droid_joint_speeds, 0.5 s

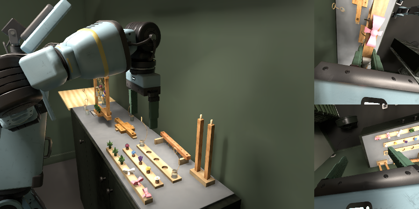R joints 24 115 5 99 118 -104 11, 310 -523 369, 0 1 -100, 1 100 1, 110. L joints 129 56 -97 92 -73 105 -53, 455 357 322, 0 -1 -100, -100 0 0, 22. Torso joints 502. Base. Camera 46 -1070 602, 47 83 -31, 87 -49 1

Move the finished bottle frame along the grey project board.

[0.00, 0.00, 0.00, 0.00, 0.00, 0.00, 0.00, 0.00, -0.13, -0.04, -0.02, -0.72, -0.25, 0.02, -0.70, 1.00, 0.000, 0.000, 0.000, 0.000]
